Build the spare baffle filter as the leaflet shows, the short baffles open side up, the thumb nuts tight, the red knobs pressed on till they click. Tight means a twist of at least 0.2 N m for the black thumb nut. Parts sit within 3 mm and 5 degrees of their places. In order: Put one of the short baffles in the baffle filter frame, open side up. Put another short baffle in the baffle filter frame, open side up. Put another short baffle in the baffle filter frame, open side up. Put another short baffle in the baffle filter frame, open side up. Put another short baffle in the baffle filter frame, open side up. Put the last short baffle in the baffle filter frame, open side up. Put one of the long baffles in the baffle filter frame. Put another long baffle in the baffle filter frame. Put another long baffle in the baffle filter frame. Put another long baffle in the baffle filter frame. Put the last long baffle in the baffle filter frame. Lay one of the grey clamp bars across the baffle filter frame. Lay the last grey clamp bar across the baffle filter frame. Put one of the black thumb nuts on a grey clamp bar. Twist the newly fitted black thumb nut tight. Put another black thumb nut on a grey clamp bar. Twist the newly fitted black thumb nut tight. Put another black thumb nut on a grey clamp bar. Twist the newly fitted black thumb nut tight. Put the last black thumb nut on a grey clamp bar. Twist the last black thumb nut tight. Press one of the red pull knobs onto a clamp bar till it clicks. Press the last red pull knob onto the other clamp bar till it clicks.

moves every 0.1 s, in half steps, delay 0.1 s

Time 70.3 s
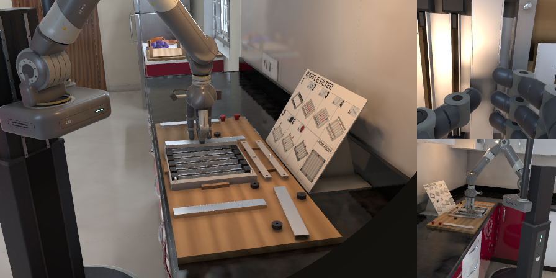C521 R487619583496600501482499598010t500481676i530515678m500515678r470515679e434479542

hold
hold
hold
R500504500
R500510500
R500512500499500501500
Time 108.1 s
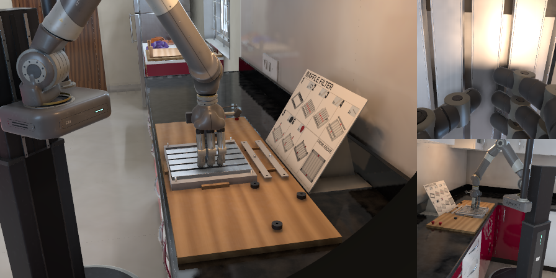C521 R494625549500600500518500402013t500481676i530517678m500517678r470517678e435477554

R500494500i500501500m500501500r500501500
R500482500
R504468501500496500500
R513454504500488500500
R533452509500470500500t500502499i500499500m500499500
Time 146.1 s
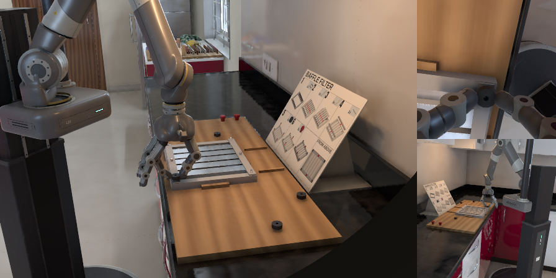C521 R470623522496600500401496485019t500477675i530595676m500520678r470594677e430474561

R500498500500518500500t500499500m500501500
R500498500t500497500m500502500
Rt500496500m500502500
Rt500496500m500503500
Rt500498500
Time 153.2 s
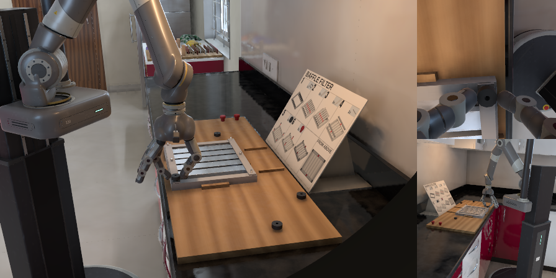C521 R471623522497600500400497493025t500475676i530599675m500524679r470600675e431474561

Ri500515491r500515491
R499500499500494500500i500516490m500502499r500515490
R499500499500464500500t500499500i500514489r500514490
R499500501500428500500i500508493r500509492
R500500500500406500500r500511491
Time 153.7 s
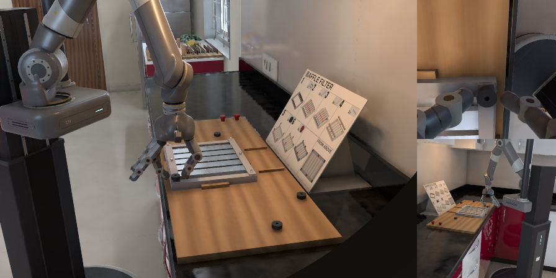C521 R470623522497600499404497473031t500472676i530617663m500527678r470616664e429473559

R500498500500396500500i500507494m500499500
R500498500500394500500i500508493r500505496e480488464
R497500500500394500500r500504497
R499500499500392500500r500502498
R500500500500392500500i500505496r500501499
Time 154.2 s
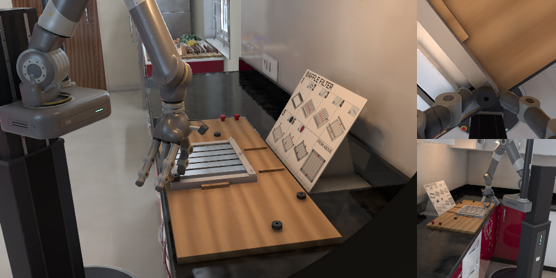C521 R470623522498600497461496408031t500472676i530621660m500526678r470624658e426471551

R500500500500392500500
R500500500500392500500i500503497r500502498
R500500500501394501500
R500500500501394501500
R499500499500392500500
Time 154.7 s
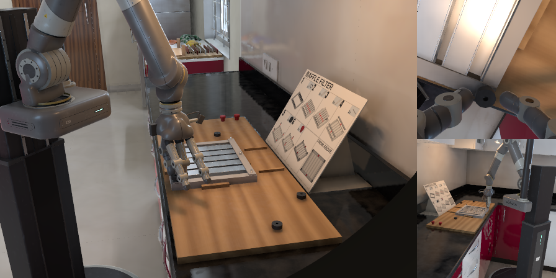C521 R471623522502600497568496427031t500472676i530625657m500526678r470623658e420470540

R499500499501392499500
R500500500501394501500
R500500500501392501500
R500500500500392500500
R499500499500394500500
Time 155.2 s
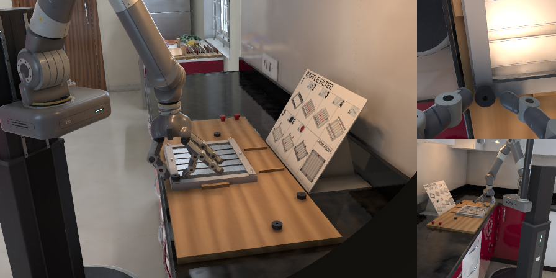C521 R471623522503600501597497523031t500472676i530625657m500526678r470623659e416470529

R499500499501392501500
R500502500501392501500
R500500500500392500500
R500500500500392500500
R501500499500394500500
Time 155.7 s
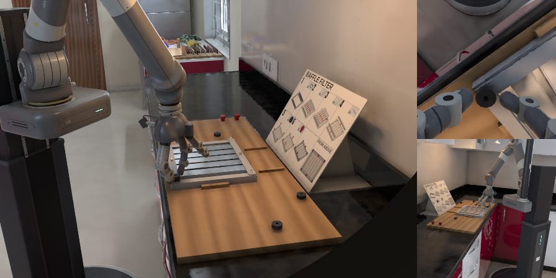C521 R470623522501600503538497592031t500472676i530625657m500526678r470623659e413473520

R500502500501396501500
R500500500500406500500
R500500500500424500500t500504500m500497500r500502498
R500500500500454500500m500496500
R500500500500482500500t500504500
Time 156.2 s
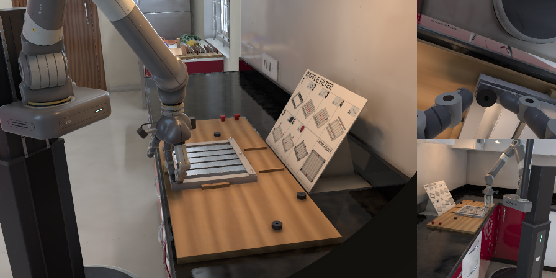C521 R470623522498600503446497584028t500473676i530625657m500525678r470623659e411477511

Rt500504500m500496500
R500500500500500500500t500504500m500496500
R500500500t500504500m500496500
Rt500501499i500499501m500498499r500502498
R500500500500506500500t500505498i500495504m500491497r500499500
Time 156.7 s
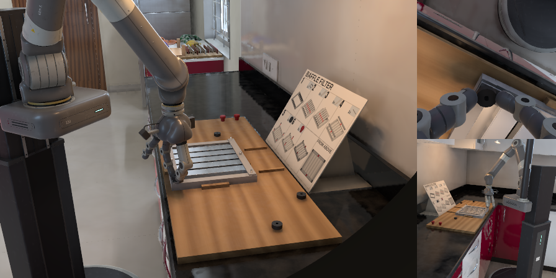C521 R470623522498600503442497582021t500477676i530625657m500521678r470622659e411477511

R500500500500536500500t500509496i500493506m500485494r500496503
R500500500500572500500t500511496i500493506m500483494r500493505
R500500500500594500500i500492506r500494505
R500500500500604500500i500492506r500496503
R500500500500608500500i500492506r500498501
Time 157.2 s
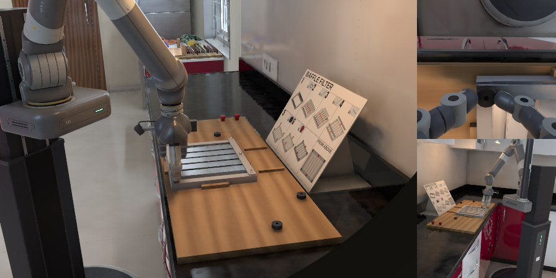C521 R470623522500600504507496600018t500478675i530614665m500519677r470611669e412474517

R500500500500608500500i500492505r500498501
R500500500500608500500i500492505r500498501
R500498500500608500500i500492505r500495503
R500500500500608500500i500492505r500495503
R500500500499610499500
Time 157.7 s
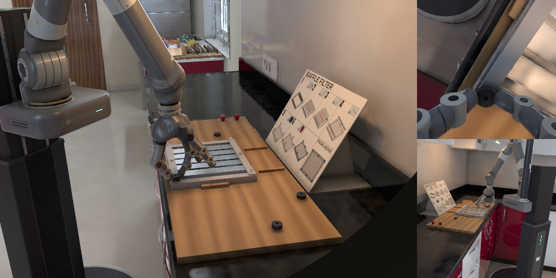C521 R470624522503600502590497544018t500478675i530603673m500519677r470605672e416471527

R500498500499608499500r500496502
R501498501500608500500
R501500499500608500500
R501500499500608500500r500497501
R500498500500608500500
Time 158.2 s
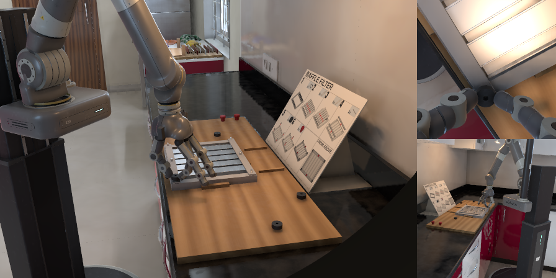C521 R470624522503600498588496453018t500477675i530599675m500519677r470601674e419470537

R501500499500608500500t500511496r500497501
R501500499500608500500r500496502e515502531
R500498500500608500500
R500500500500608500500
R501500501499608501500
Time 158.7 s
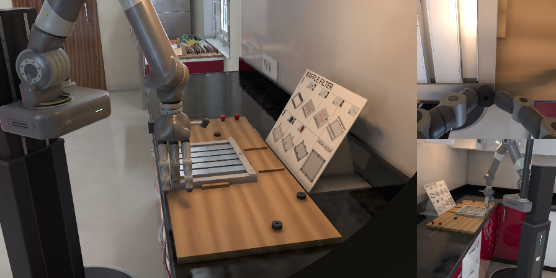C521 R470623522500600497503497400018t500477675i530599675m500519677r470596676e423470546

R503498500499608501500
R501500499499608499500
R500500500499608499500
R500498500500606500500
R501500499500594500500
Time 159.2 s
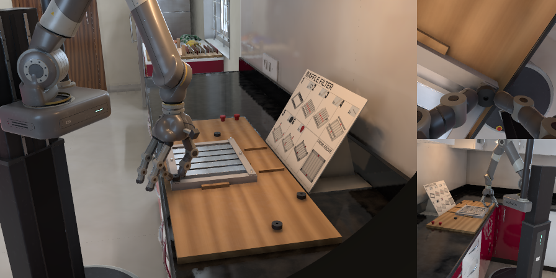C521 R470623522497600498415497447018t500478675i530599675m500519678r470595676e428472556

R501500499500576500500t500508498m500488496
R500498500500546500500t500503499m500496498
R500498500500518500500t500499500m500501500
R500500500500504500500t500498500m500502500
R500500500t500496500m500502500
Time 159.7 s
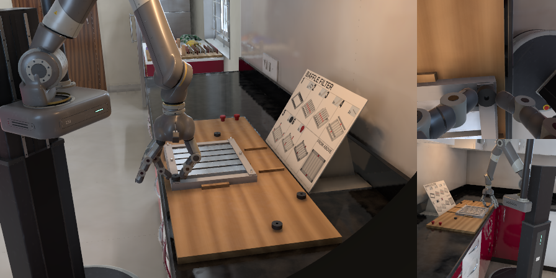C521 R470623522497600500400497494022t500477675i530599675m500522678r470595676e431474561

Rt500496500m500503500
hold
Ri500503498r500504498
R500500500500494500500t500499500i500514491m500502500r500516491
R500500500500464500500t500499500i500515490r500519489
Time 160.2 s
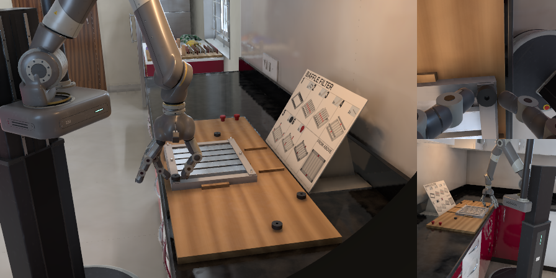C521 R470623522497600500400497492028t500473676i530603673m500525678r470600674e431474561

R500500500500430500500t500499500i500516489r500518489
R499500499500406500500i500514490r500515489e484490468
R499500499500396500500i500510492r500510492
R500498500500392500500i500506495r500506495
R499500501500392500500i500503497r500505496
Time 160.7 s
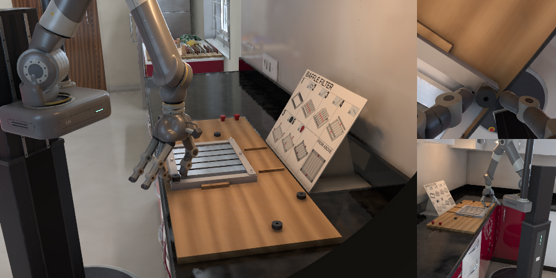C521 R470623522498600497434496425030t500472676i530622659m500526678r470621661e428472555

R500500500500392500500
R500500500500392500500
R500500500500392500500r500502498
R500500500500392500500
R499498499501394501500
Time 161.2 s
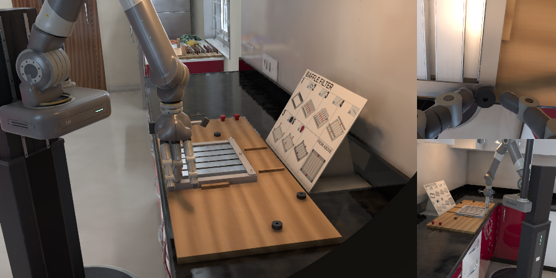C521 R471624522502600496542496410030t500472676i530624657m500526678r470623659e422470544

R499500499501392501500
R500500500500392500500
R500500500500392500500
R500500500500392500500
R499500499501392501500
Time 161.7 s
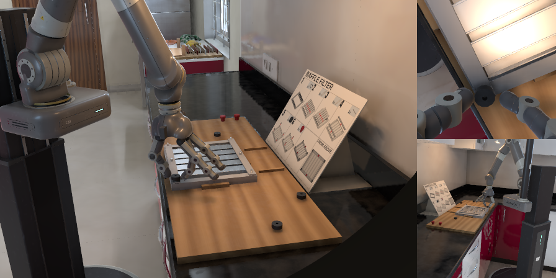C521 R471623522503600499598496481030t500472676i530624657m500526678r470623659e419470536

R499500499501394501500
R500500500503392500500
R500500500500392500500e484512451
R500500500500392500500
R500500500500392500500
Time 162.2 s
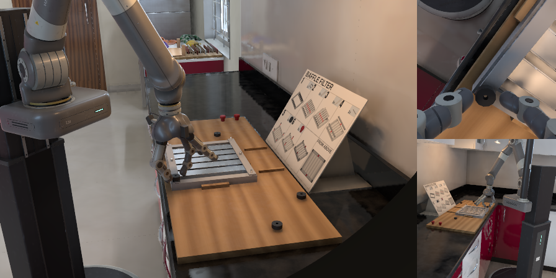C521 R471623522502600503557497582030t500472676i530624657m500526678r470623659e413472521

R500502500500392500500
R500500500500394500500
R500500500501396501500
R500500500501406501500
R500502500500424500500t500504500m500496500r500502498
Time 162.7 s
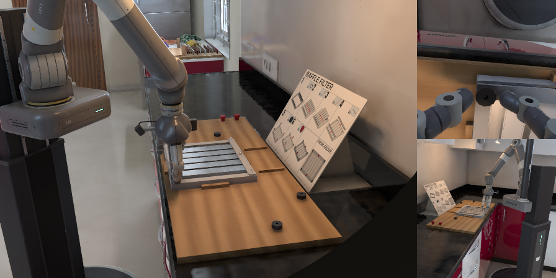C521 R470623522499600504469496595030t500472676i530624657m500526678r470623659e411476513

R500500500500454500500m500495500
R500500500500482500500t500504500m500495500
R500500500500496500500t500504500m500495500
Rt500504500m500499500
Rt500504499i500498502m500492497r500502498
Rt500510496i500494505m500483493r500498502
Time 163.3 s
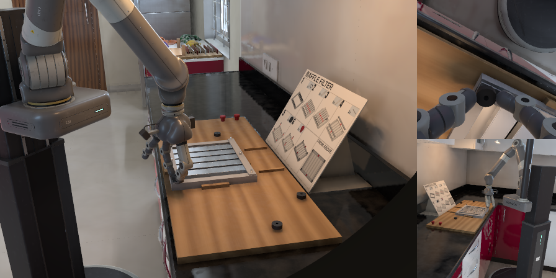C521 R470623522498600503442496582022t500476676i530624657m500522679r470622660e410478509

R500500500500506500500t500514494i500493506m500476490r500494505
R500500500500536500500i500492506r500492506
R500500500500570500500t500514495i500492506r500492506
R500500500500594500500i500492506r500494504
R500500500500604500500i500492505r500498501
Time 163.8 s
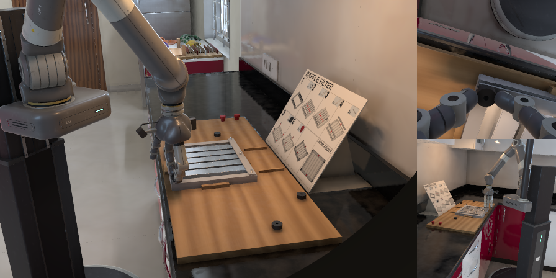C521 R470623522499600504476496597019t500477675i530614665m500520678r470610669e411476513

R500500500500608500500i500492505
R500500500500608500500i500492505r500502498
R500500500500608500500i500492505
R500500500500610500500i500492505
R500500500500610500500i500493504
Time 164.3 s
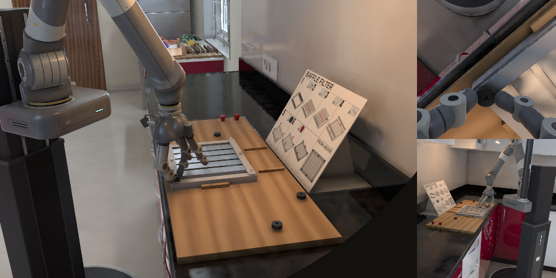C521 R470623522503600503572496570019t500477675i530602673m500520678r470602674e414472524

R501500501500608500500
R501500501500608500500
R500500500500608500500
R500500500500608500500
R501498501499608501500
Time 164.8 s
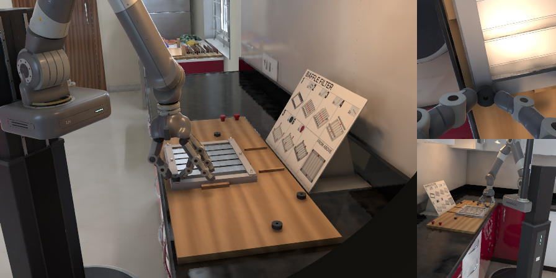C521 R470624522504600500598496483019t500477675i530597676m500519677r470602674e418470533

R501500501499608501500
R501500499500608500500
R501498499499608499500
R500500500499608499500
R501500501500608500500
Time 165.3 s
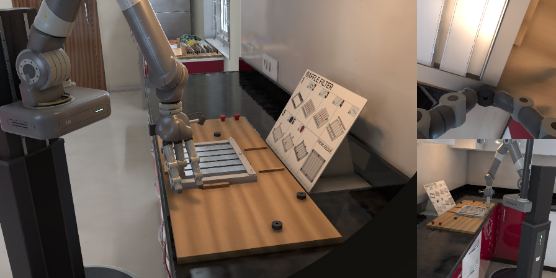C521 R470623522501600497534497406019t500477676i530597676m500519677r470602674e422470544

R503500500500608500500
R501500499500608500500
R500500500500608500500
R501500501500608500500
R503498500500606500500
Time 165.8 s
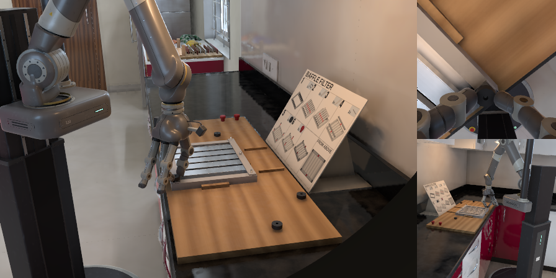C521 R470623522498600498428497430019t500477675i530597676m500519677r470602674e428472556

R503500500499594501500e513508524
R501500499499576501500t500511496m500484494r500505497
R501500499500546500500t500503499m500494498r500502499
R500500500500518500500t500499500m500501500r500501500
R500500500500504500500t500497500m500501500
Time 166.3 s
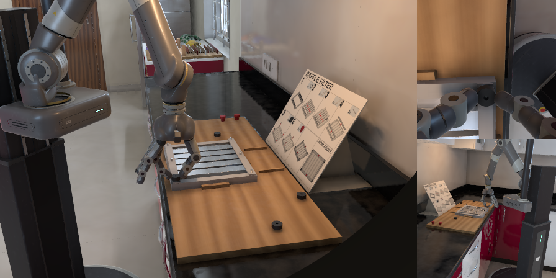C521 R470623522496600500400496492020t500478675i530597676m500521678r470603673e430474560

Rt500496500m500502499
Rt500495500m500503499r500498501
Rt500497500i500505497m500503499r500503499
R500500500500494500500i500507497m500503500r500504498
R500500500500464500500t500499500i500516490r500513491
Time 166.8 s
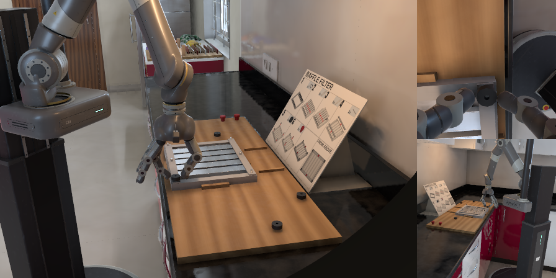C521 R470623522496600500400496492028t500473675i530599675m500524677r470604673e430474560

R500500500500430500500i500516490m500501501r500513491
R500500500500410500500i500516488r500509493
R500500500500400500500i500512490r500510492
R499500499500394500500i500508493r500509493
R497500500500394500500
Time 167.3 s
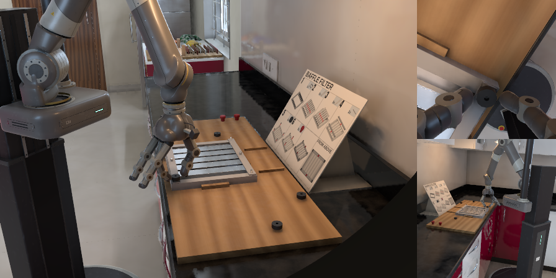C521 R471623522497600497433496426031t500472676i530620660m500526678r470619662e427472553

R499500501500396500500i500503498r500504496
R500500500500396500500
R500500500501396501500r500503497
R500498500501396501500r500503497
R500498500500394500500
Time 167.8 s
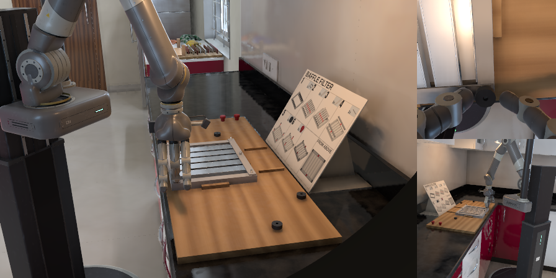C521 R470624522500600496518496402031t500472676i530625657m500526678r470621660e423470546

R500500500500394500500
R499502499501396501500r500503497
R499502499501396501500
R500502500501396499500r500503497
R500502500501396499500r500503497
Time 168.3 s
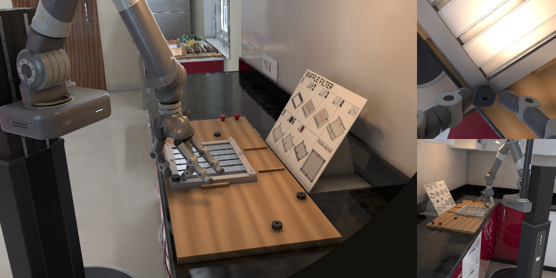C521 R471624522503600499596497474031t500472676i530624657m500526678r470619662e418470534

R499502499500396500500
R500502500500398500500r500503497
R500504500501408501500r500503497
R499504499501426501500t500503500m500496500r500507494
R501502499500458500500t500504500m500495500
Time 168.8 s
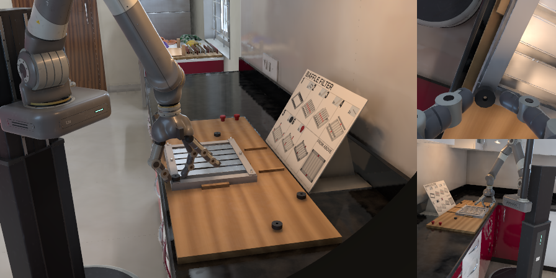C521 R470624522503600502578496563030t500472676i530624657m500526678r470617664e415472523

Rm500495500
Rt500504500m500495500
Rt500499500m500495500
Rt500501500m500499500
Rt500508497i500498501m500487495r500498501
Rt500518493i500495504m500474488r500495504
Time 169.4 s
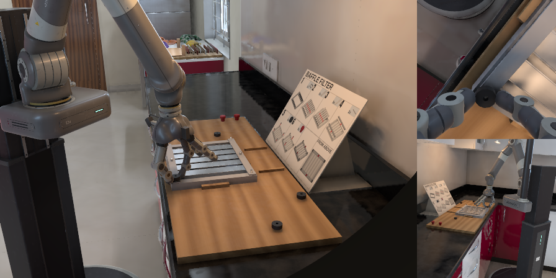C521 R471624522502600503570496571023t500474676i530624657m500520679r470624657e415472523

Rt500524490i500492506m500465482r500492507
Ri500492506m500467483r500492506
Rt500523491i500492506m500466483r500494504
Ri500492505r500495504
Ri500492505r500493504
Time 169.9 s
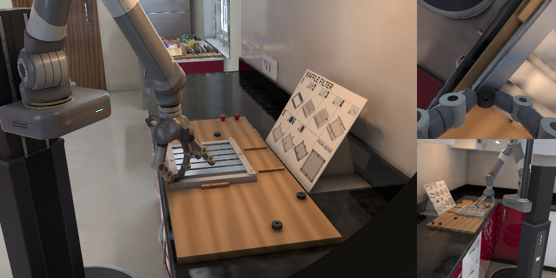C521 R471625522503600503570496571018t500477675i530614665m500518677r470611668e415473523

R500498500500504500500i500492505r500493505
R500498500500530500500i500492505r500495503
R500498500500562500500i500492505r500496502
R499498501500582500500i500492504r500501499
R500498500500590500500i500492504
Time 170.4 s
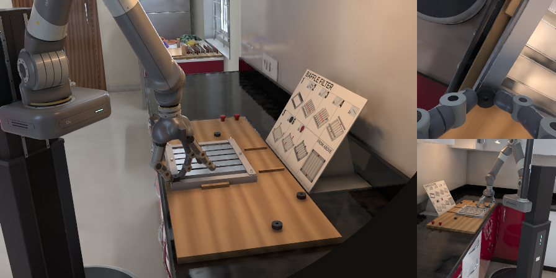C521 R471625522503600502585496552018t500477675i530603672m500518678r470602674e416472525

R500498500500584500500
R501498501500570500500
R500498500500552500500
R500498500499538501500
R500498500499520501500
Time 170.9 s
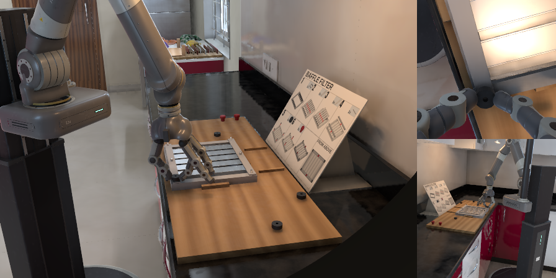C521 R470625522504600500599496484017t500477675i530595676m500518677r470602674e419471533

R500498500499506499500
hold
hold
hold
hold
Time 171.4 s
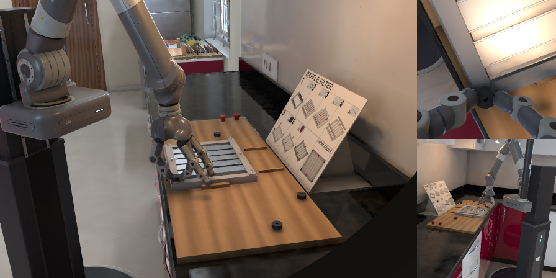C521 R470625522504600499597496475017t500477675i530595676m500518677r470603674e419470535

hold
R500496500
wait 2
R500496500500524500500
R500496503500546500500
R500496503500544500500
R499496501500532500500
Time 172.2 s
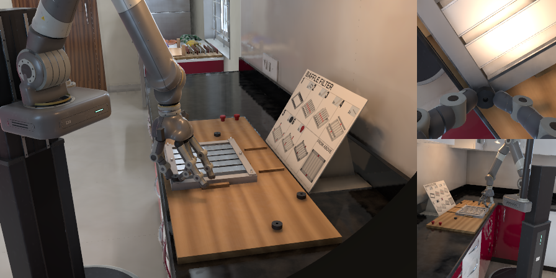C521 R470624522503600498590496456017t500477675i530595676m500518678r470603674e420470537

R500498500500518500500
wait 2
Rt500517493m500474488r500504497
Rt500506498m500491497r500502499
Rt500499500m500501500r500501500
Rt500498500m500502500
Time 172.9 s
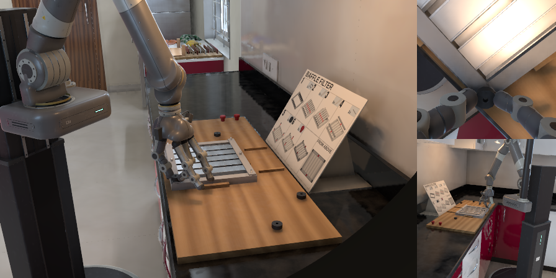C521 R470624522503600498585496447018t500477675i530595676m500518678r470602674e420470538

Rt500497500m500503500
Rt500496500m500503500r500499500
Ri500505497m500505500r500504498
Ri500507497
Rt500500501i500515491r500514491
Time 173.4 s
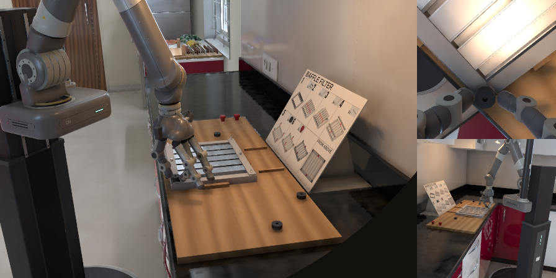C521 R471624522503600498584496446029t500472676i530597675m500524678r470604673e420470538

Rt500501500i500516490r500515489
R499500501500496500500t500501500i500516489
R499500501500470500500t500499500i500512492r500509492
R499500499500442500500t500499500i500508494r500505496
R499500499501424501500i500507495r500505496
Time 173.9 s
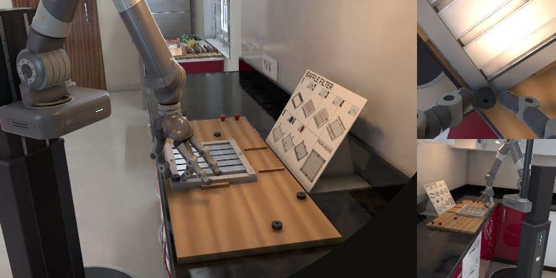C521 R470624522504600498594496467031t500472676i530620661m500526678r470618662e419470536

R499500499501416501500i500505496
R500500500500424500500r500505496
R500500500500438500500t500504500m500496500
R500500500500464500500t500505500m500495500
Rt500505500m500495500
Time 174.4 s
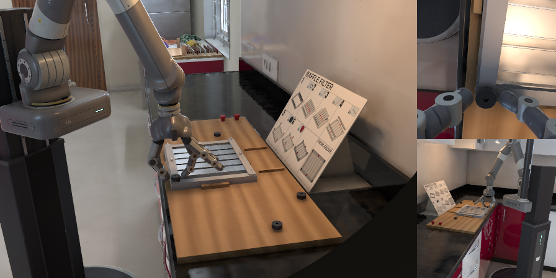C521 R470624522503600501596497527028t500473676i530623659m500524678r470623658e417471530

Rt500505500m500495500
Rt500501500m500495500
R500500500500500500500m500498499
Rt500509496i500500499m500486494r500499500
Rt500518493i500497503m500474488r500496503
Rt500524490i500493505m500466483r500493506
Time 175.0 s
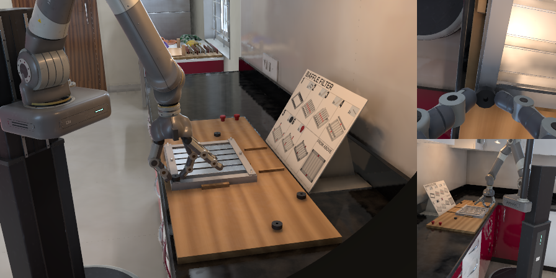C521 R470624522503600501596497528019t500477676i530621661m500519678r470620661e417471529

Ri500493506r500494505
Ri500492506r500495504
Ri500492505m500466483r500495503
Ri500493505r500496503
R500498500500506500500i500494504r500498501
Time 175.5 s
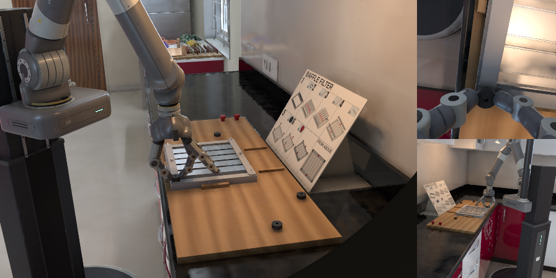C521 R470624522503600501596497528017t500478675i530609669m500519677r470608670e417471529

R500498500500532500500i500494504
R500498500500560500500i500498501
R500498500500570500500
R500498500500568500500i500499500
R500498500500556500500
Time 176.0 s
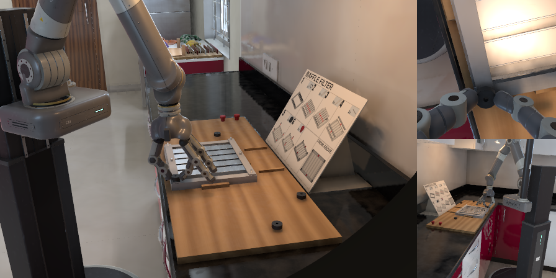C521 R470624522503600499598497480018t500478675i530604672m500519677r470603673e419470534

R500498500500540500500i500497502
R500498500500522500500i500496502
hold
Ri500499500
Ri500498501
Rt500517493m500473488r500504498
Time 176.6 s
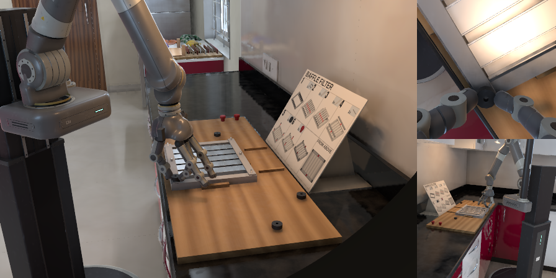C521 R470624522503600499593497463018t500478675i530600674m500519678r470603673e419470536

Rt500506498i500499501m500491497r500501499
Rt500499500i500501500m500501500r500499500
Rt500498500m500502500r500499501
Rt500497500m500503500r500496502
Rt500496500m500503500
